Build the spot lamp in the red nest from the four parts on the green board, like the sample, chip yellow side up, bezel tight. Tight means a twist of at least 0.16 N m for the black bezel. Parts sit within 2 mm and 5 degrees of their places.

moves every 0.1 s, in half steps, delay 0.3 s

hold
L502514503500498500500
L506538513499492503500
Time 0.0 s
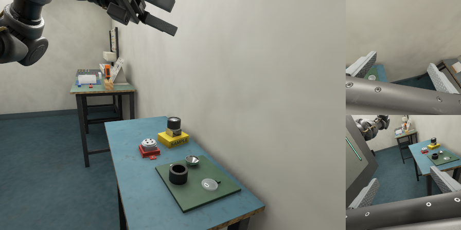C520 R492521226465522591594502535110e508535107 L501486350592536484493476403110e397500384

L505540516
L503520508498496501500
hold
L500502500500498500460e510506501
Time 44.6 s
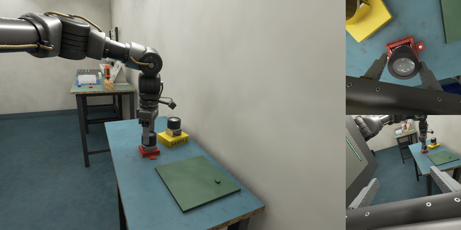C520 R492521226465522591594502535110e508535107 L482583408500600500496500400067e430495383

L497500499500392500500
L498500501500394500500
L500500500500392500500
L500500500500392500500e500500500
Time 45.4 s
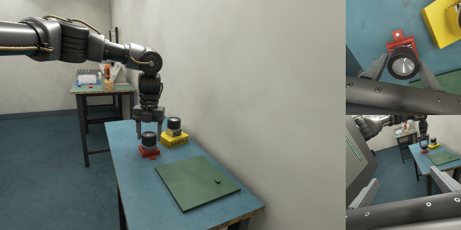C520 R492521226465522591594502535110e508535107 L482583408500600500600500499067e430498383

L499498498500390500500
L500498500500392500500
L498500501498394501500e503500498
L500500500498392501500
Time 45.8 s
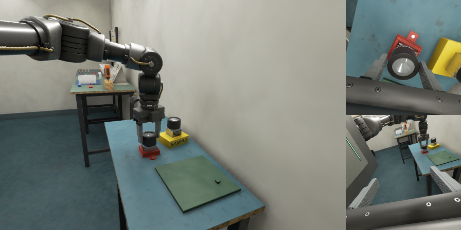C520 R492521226465522591594502535110e508535107 L482583408501600500562500578067e430497383

L502500499500392500500
L500500500501392502500e502500499
L498500501501392502500e503492501
L500498500500392500500
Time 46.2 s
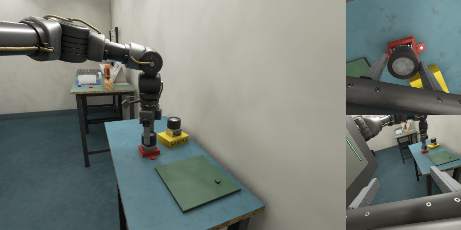C520 R492521226465522591594502535110e508535107 L482583408500600499497501600067e430497383

L499500498500390500500
L497502499500392500500
L500500500500398500486e499504498
L500500500500434500500
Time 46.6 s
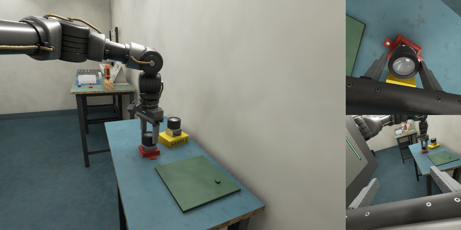C520 R492521226465522591594502535110e508535107 L482583408500600500420500560067e430498383

L502498499499470498500
hold
hold
L500498500500500500494
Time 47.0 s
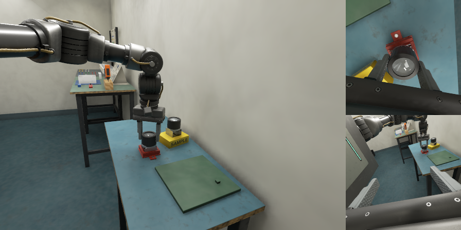C520 R492521226465522591594502535110e508536107 L482583408500600500401500514058e430499383

hold
hold
hold
hold
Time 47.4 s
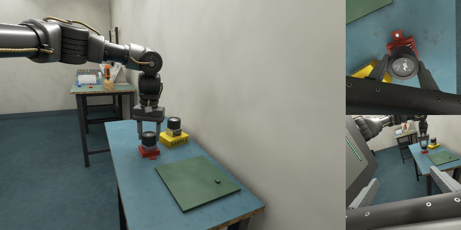C520 R492521226465522591594502535110e508535107 L482583409500600500401500512057e430499383

hold
hold
L501496497
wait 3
L499498498500544500500
L499498498500588500500
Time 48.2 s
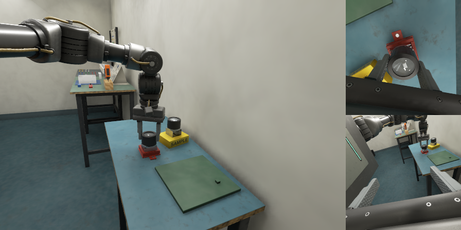C520 R492521226465522591594502535110e508535107 L482583408500600500401500513057e429499383

L499498498500606500500e502488499
L500498500500606500500
L500498500500604500500
L499498498500604500500
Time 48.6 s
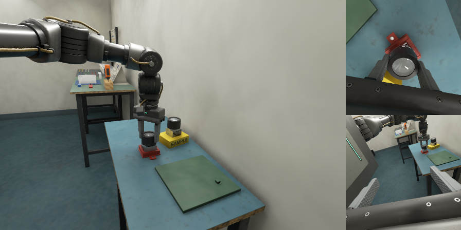C520 R492521226465522591594502535110e508535107 L482583408500600500414500552057e429498383

L499496498500606500500
L499496498500606500500
L499498498500608500500e503486498
L499498498500606500500
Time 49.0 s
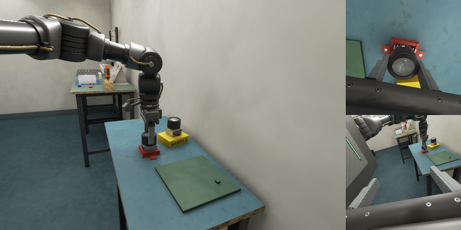C520 R492521226465522591594502535110e508535107 L482583408500600500475500597057e430497383

L499496498500606500500
L499498498500606500500
L499498498500608500500
L499498498500608500500
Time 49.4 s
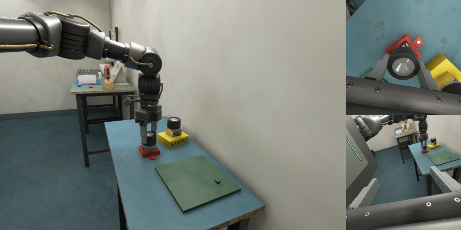C520 R492521226465522591594502535110e508535107 L482583408500600500551500586057e430495383

L499498498500606500500
L499498498500604500500
L500498500500606500500
L500498500500606500500
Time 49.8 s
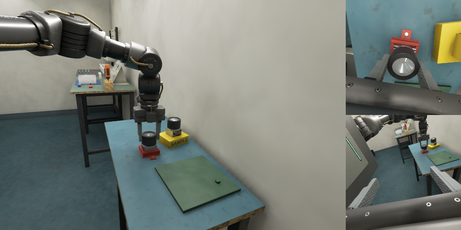C520 R492521226465522591594502535110e508535107 L482583408500600500597500524057e430494383

L499498498500606500500
L499498498500606500500e498506501
L499498498500606500500
L499498498499608498500
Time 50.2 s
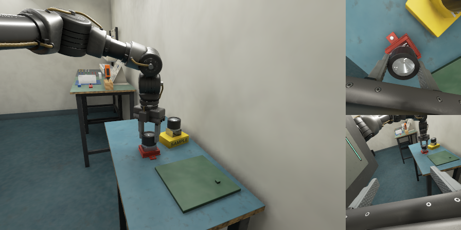C520 R492521226465522591594502535110e508535107 L482583408500600500580500440057e431492383

L499498498499606498500
L500496500500606500500e500500500
L502496499500606500500
L499498498500606500500
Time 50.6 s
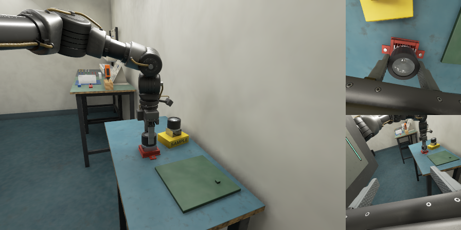C520 R492521226465522591594502535110e508535107 L482584408500600500524500403057e431493383

L499498498499606498500e500500500
L499498498499602498500
L499498498500576500500
L501498497500546500510
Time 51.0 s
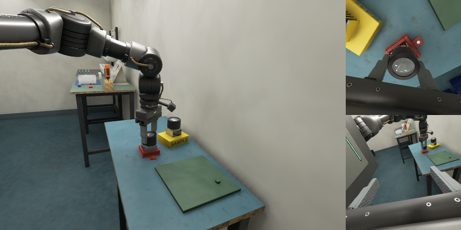C520 R492521226465522591594502535110e508535107 L482583408500600500448500415057e431492383

L501498497500524500509
L502498499500504500500
L500498500500460500500
L500498500500416500500
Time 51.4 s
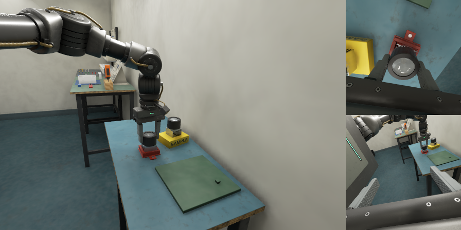C520 R492521226465522591594502535110e508535107 L482584408500600500414500449057e431492383

L498500501500396500500
L498500501500390500500
L499500498498392501500
L500500500500392500500
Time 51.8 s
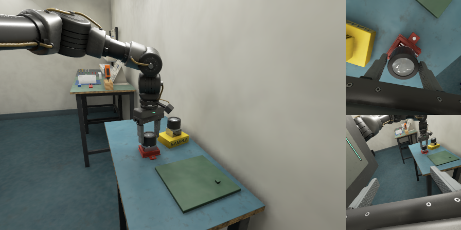C520 R492521226465522591594502535110e508535107 L482583408500600500439500420066e431493383

L500500500500392500500
L499500498500392500500e496502501
L500500500500392500500
L502498499500392500500
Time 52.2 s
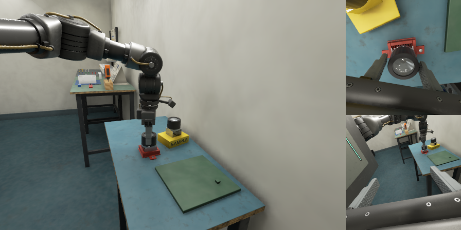C520 R492521226465522591594502535110e508535107 L482583408500600500516500401066e430496383

L500498500500390500500
L500500500500390500500
L500500500498392501500e503498501
L498500501498394501500
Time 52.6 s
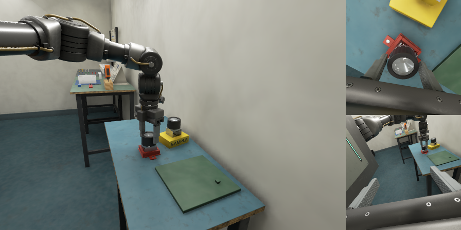C520 R492521226465522591594502535110e509536107 L482583408500600500587500451066e430497383

L500500500500394500500
L499500498501392502500e500500500
L500498500500390500500e502492496
L502498499500392500500
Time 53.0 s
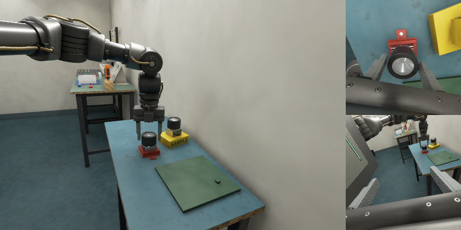C520 R492521226465522591594502535110e508535107 L482583408500600499598500518066e430497383

L499500498500392500500
L500500500498392501500e501498502
L498500501498392501500
L500500500500392500500
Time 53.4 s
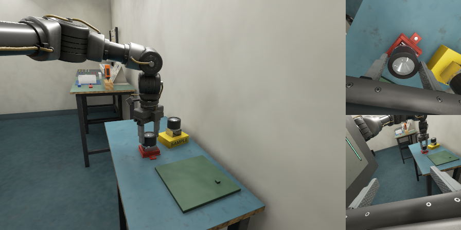C520 R492521226465522591594502535110e508535107 L482583408500600500546500589066e429498383

Re502500499 L499502498500392500500e500496500
L500500500500392500500
L500498500500392500500
L497500499498392501500e498504501
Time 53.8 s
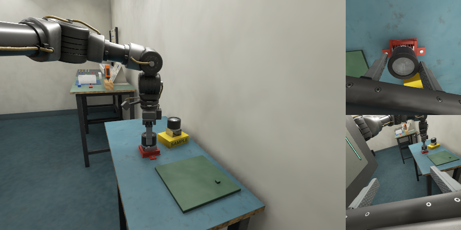C520 R492521226465522591594502535110e508535107 L482583408500600500477500597066e430498383

L500500500500392500500e502494499
L503498501500400500485
L500500500500434500500
L498500501500470500500
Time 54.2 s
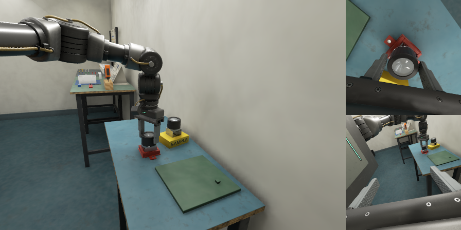C520 R492521226465522591594502535110e508535107 L482583408500600500410500543066e430497383

hold
hold
hold
L499500498500500500491
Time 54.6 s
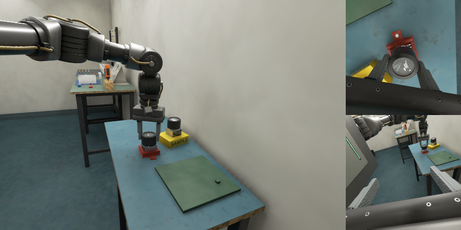C520 R492521226465522591594502535110e508535107 L482583408500600500401500513057e430498383

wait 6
L499502498500544500500
L499502498500586500500
L500502500500604500500
L500502500500604500500
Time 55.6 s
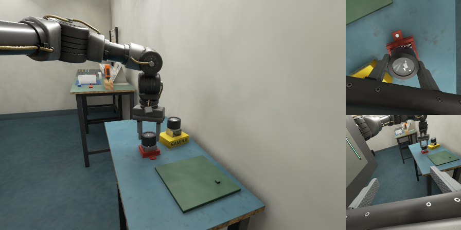C520 R492521226465522591594502535110e508535107 L482583408500600500403500524057e430498383

L500502500500604500500e505492497
L500502500500604500500
L500502500500604500500
L500502500500604500500
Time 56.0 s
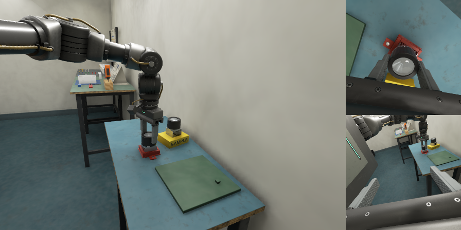C520 R492521226465522591594502535110e508535107 L482583408500600500447500585057e430497383

L500502500500606500500e500486500
L500502500500604500500
L500502500500604500500
L500502500499604498500
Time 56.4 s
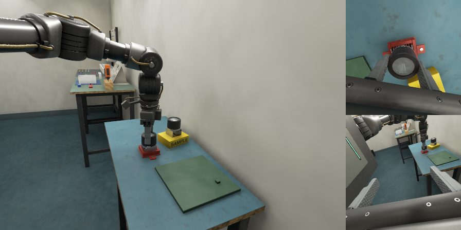C520 R492521226465522591594502535110e508535107 L482583408500600500521500598057e430495383

L500502500499604498500
L500502500500604500500
L500502500500604500500
L500502500499604498500
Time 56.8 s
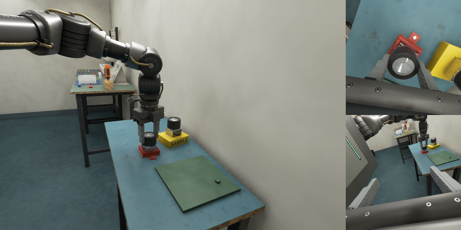C520 R492521226465522591594502535110e508535107 L482583408500600500583500556057e431493383

L500502500499604498500
L500502500500604500500e498504501
L500502500500602500500
L500502500499602498500
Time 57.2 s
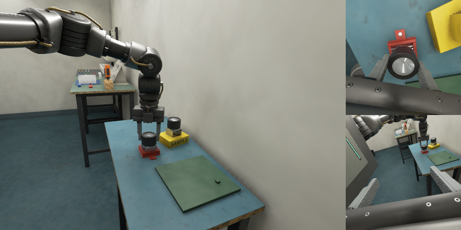C520 R492521226465522591594502535110e508535107 L482584408500600500600500491057e431493383

L500502500499604498500
L500502500500600500500
L500502500500584500500e498508501
L500502500497564499500
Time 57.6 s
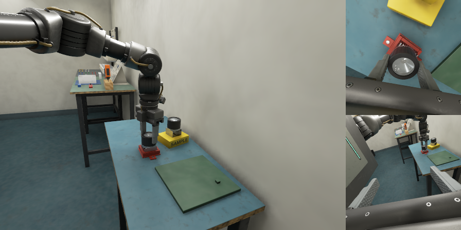C520 R492521226465522591594502535110e508535107 L482584408500600500566500425057e431493383

L499502498497548499500
L499502498500538500500
L499502498500526500500
L499502498498516501500
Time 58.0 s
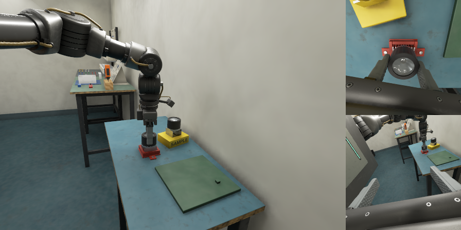C520 R492521226465522591594502535110e508535107 L482584409500600500515500401057e431493383

L500500500500496500500
hold
hold
hold
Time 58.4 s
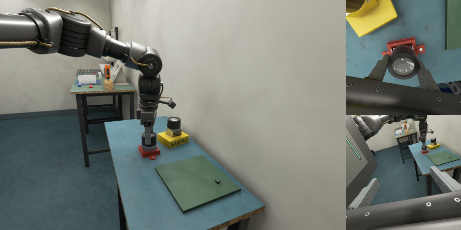C520 R492521226465522591594502535110e508535107 L482584408500600500500500400057e431493383

hold
L500500500500498500523
hold
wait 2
L500490500
